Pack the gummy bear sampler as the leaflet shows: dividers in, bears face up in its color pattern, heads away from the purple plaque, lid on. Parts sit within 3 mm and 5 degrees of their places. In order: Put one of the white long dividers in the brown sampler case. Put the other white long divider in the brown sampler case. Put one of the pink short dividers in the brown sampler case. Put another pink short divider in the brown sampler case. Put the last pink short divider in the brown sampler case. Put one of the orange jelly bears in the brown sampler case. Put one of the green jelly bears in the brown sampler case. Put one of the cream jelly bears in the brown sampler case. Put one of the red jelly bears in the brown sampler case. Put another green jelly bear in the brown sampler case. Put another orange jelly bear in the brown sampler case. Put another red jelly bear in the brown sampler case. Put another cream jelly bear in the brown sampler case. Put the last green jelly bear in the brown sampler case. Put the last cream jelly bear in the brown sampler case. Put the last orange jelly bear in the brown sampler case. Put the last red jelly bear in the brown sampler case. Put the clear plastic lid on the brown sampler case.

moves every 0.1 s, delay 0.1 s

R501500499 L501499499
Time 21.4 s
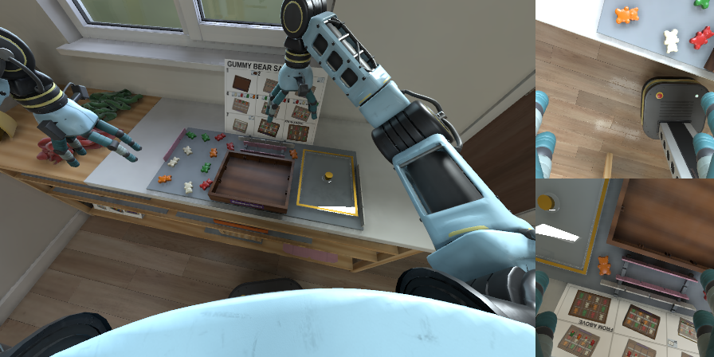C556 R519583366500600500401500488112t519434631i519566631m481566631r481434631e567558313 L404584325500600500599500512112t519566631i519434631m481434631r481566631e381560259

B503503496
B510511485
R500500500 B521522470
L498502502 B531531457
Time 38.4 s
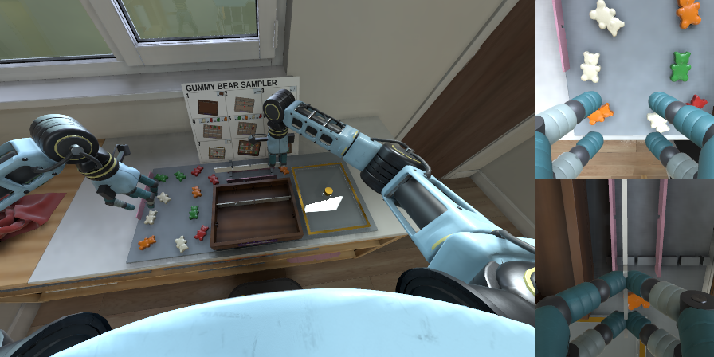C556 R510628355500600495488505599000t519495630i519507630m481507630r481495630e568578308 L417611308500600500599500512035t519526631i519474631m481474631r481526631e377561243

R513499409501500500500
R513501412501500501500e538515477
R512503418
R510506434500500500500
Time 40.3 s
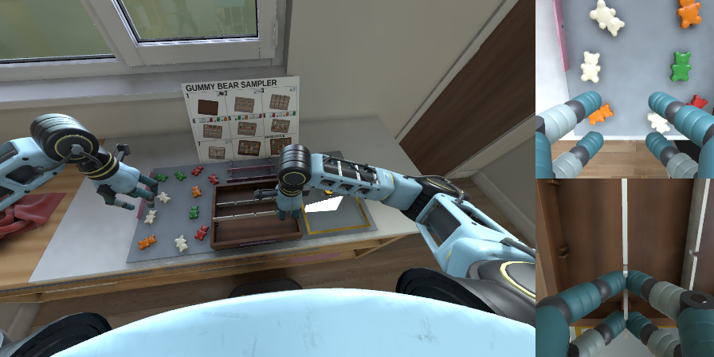C556 R516630310499600500487500599000t519495630i519507630m481507630r481495630e590588296 L417611309500600500599500512035t519526631i519474631m481474631r481526631e377561244

Rt500525484i500461466
hold
R501502499
R501506498501500500500
R502510497
R502512496
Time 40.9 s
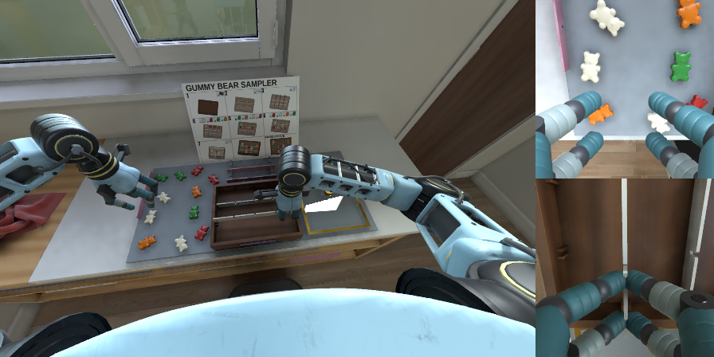C556 R516631310499600500487500599000t519495630i519507630m481507630r481495630e591589296 L417611309500600500599500512035t519526631i519474631m481474631r481526631e377561244

R502511497
R501509498
R501506500
R500503501
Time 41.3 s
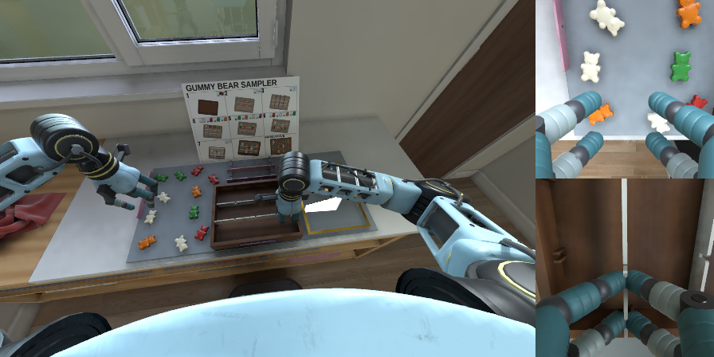C556 R516635309500600500487500599000t519495630i519507630m481507630r481495630e591590295 L417611309500600500599500512035t519526631i519474631m481474631r481526631e377561244

R500502502
R500502504
hold
R501503501
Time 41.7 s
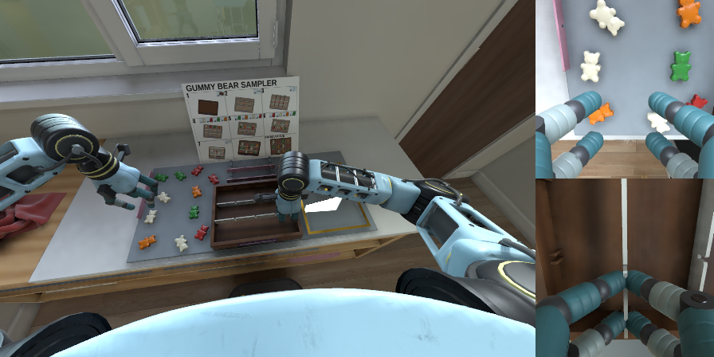C556 R516635310500600500487500599000t519495630i519507630m481507630r481495630e591590295 L417611309500600500599500512035t519526631i519474631m481474631r481526631e377561244

R501502498
R501501496
R501502496
R501504498
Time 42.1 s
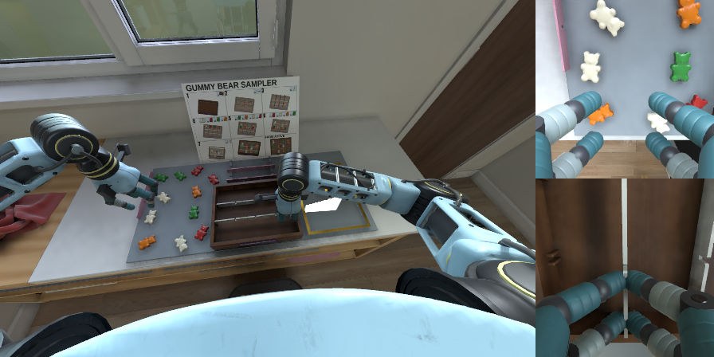C556 R516636310500600500487500599000t519495630i519507630m481507630r481495630e591590294 L417611309500600500599500512035t519526631i519474631m481474631r481526631e377561244

R501507499
R501510500
R501509500
R501506500
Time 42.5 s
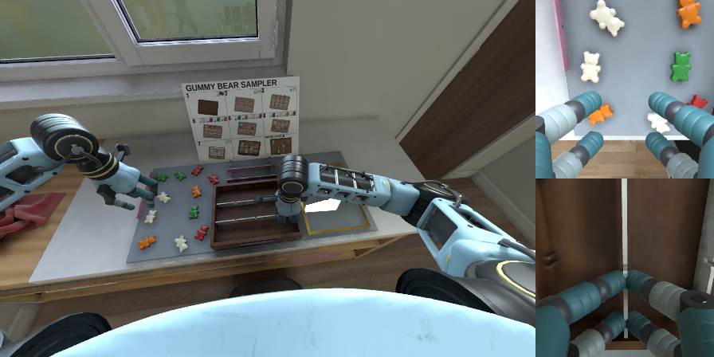C556 R516638310500600500487500599000t519495630i519507630m481507630r481495630e591590294 L417611309500600500599500512035t519526631i519474631m481474631r481526631e377561244

hold
hold
R501500499
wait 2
Rt500514492i500475484m500476485r500524485
Rt500501499i500497499m500498499r500502499
Rt500498500i500502500m500502500r500498500
Rt500496500i500504500m500504500r500496500
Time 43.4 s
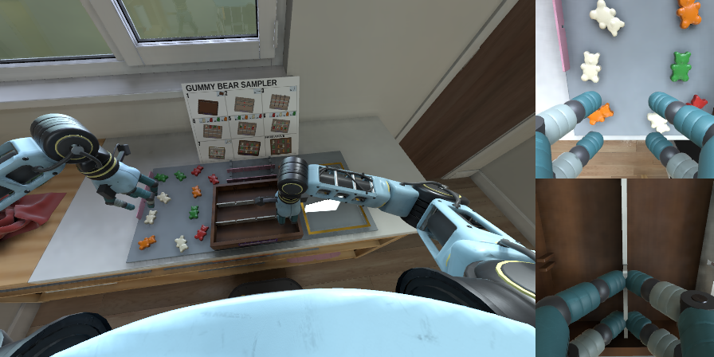C556 R516639310500600500487500599000t519494630i519507630m481507630r481494630e591591293 L417611309500600500599500512035t519526631i519474631m481474631r481526631e377561244

Ri500504500m500504500
hold
Rt500498500m500501500r500497500
Rt500498501i500502500m500501500r500497500
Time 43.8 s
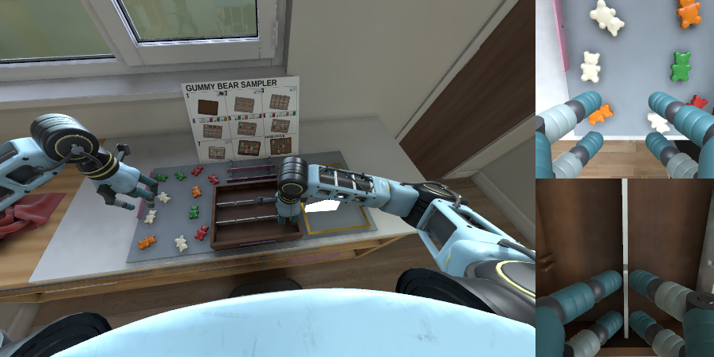C556 R516639310500600500487500599005t519490630i519511631m481511630r481491631e591591293 L417611309500600500599500512035t519526631i519474631m481474631r481526631e377561244

R500495499t500497501r500497500
R500486499m500501501
R497475505501500500500m500501501
R491467516502500500500
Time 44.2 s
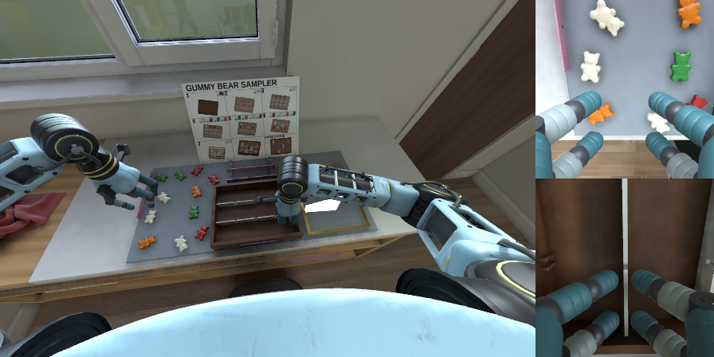C556 R516638310499600500487499599010t519487631i519513631m481513630r481487631e591591294 L417611309500600500599500512035t519526631i519474631m481474631r481526631e377561244

R482468531503500500500m500501500r500499500
R472477548504500501500
R464488560506500501500
R460494566507500501500e453485524
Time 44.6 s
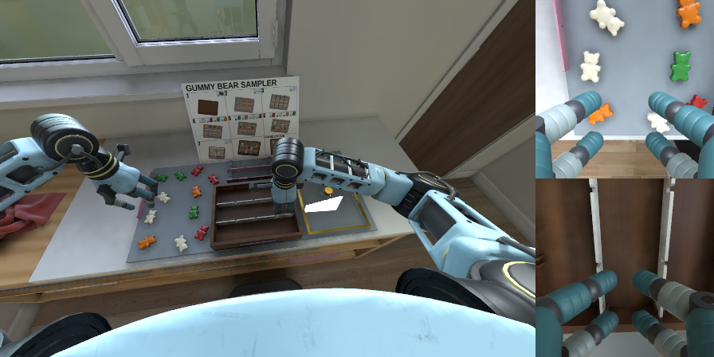C556 R513630316499600502487498599010t519487631i519513631m481513631r481487631e585588299 L417611309500600500599500512035t519526631i519474631m481474631r481526631e376561244

R458497569508500501500
R458498570508500501500
R460500568508500501500
R462502564508500501500
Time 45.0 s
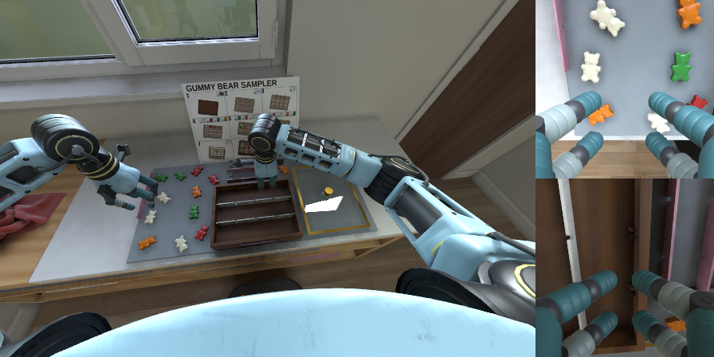C556 R499628339499600509488491599011t519487631i519513631m481514631r481486631e570583306 L417611309500600500599500512035t519526631i519474631m481474631r481526631e377561243

R468506555507500501500
R477511540506499501500
R487513525
R494510512
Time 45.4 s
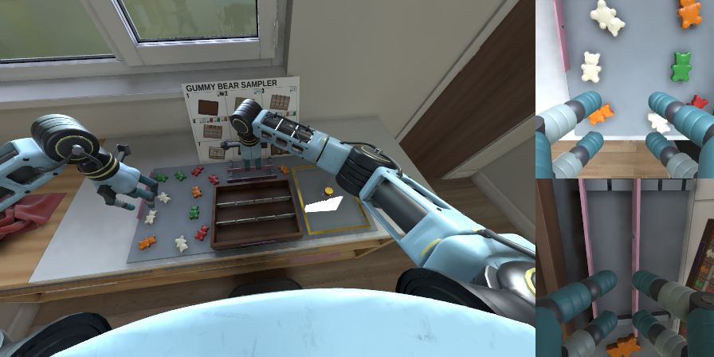C556 R488630358499599514488486598011t519487631i519513631m481514631r481486631e553578308 L417611308500600500599500512035t519526631i519474631m481474631r481526631e377561243

R498505505503500501500
hold
hold
hold
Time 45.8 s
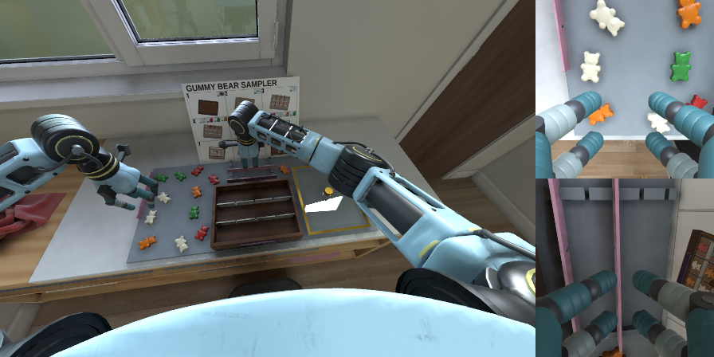C556 R486632361498599517487483598011t519487631i519513631m481514631r481486631e550578308 L417611309500600500599500512035t519526631i519474631m481474631r481526631e377561243

R501506499
R502512499
R502519499
R502522499
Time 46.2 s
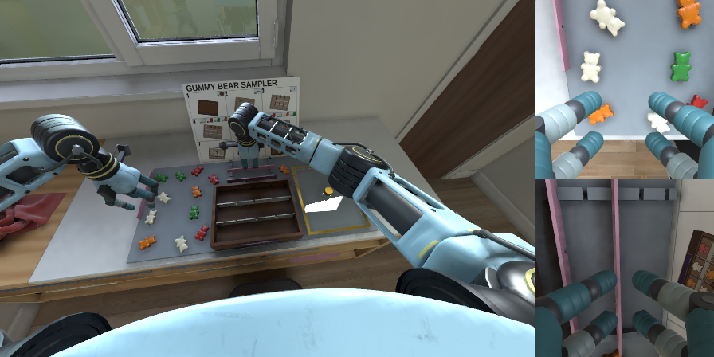C556 R486634361498599517488483598011t519487631i519513631m481514631r481486631e550579308 L417611309500600500599500512035t519526631i519474631m481474631r481526631e377561243

R501522499
R501519499500500501500t500504500i500496500m500496500r500504500
R501513499
R501507499t500504500i500496500m500496500
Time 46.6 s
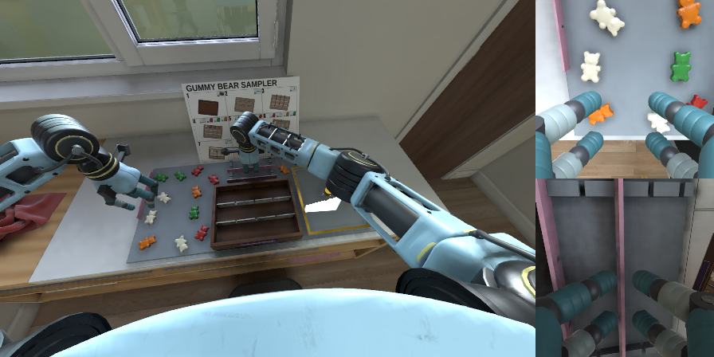C556 R486641361498599517488483598010t519487631i519513631m481513631r481487631e549581306 L417611309500600500599500512035t519526631i519474631m481474631r481526631e377561243

Rt500504500i500496500m500496500r500504500
Rt500504500i500496500m500496500r500504500
Rt500499500i500496500m500496500
R501498499t500499500i500501500m500501500
